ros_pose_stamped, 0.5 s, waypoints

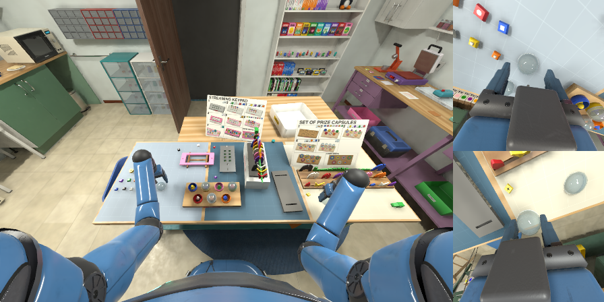R 416 -490 923, 7 -6 -100, -17 -98 5, 48. L 541 382 873, 0 1 -100, 34 -94 0, 74. Base. Head 0 49. Camera 109 0 1630, 66 0 -75, 0 -100 0
right_pose: {position: {x: 0.4160, y: -0.4899, z: 0.9230}, orientation: {x: 0.995, y: -0.085, z: 0.040, w: 0.028}}
right_gripper: {position: 0.0475}
left_pose: {position: {x: 0.5405, y: 0.3822, z: 0.8728}, orientation: {x: -0.985, y: -0.172, z: -0.002, w: 0.002}}
left_gripper: {position: 0.0740}
base: {forward: 0.0000, left: 0.0000, turn_left: 0.000}
head: {pan: -0.002, tilt: 0.849}

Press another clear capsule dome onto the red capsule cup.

right_pose: {position: {x: 0.4159, y: -0.4901, z: 0.9230}, orientation: {x: 0.995, y: -0.085, z: 0.040, w: 0.028}}
right_gripper: {position: 0.0438}
left_pose: {position: {x: 0.5411, y: 0.3836, z: 0.8357}, orientation: {x: -0.985, y: -0.172, z: -0.003, w: 0.003}}
left_gripper: {position: 0.0660}
base: {forward: 0.0001, left: 0.0002, turn_left: 0.000}
head: {pan: -0.005, tilt: 0.849}
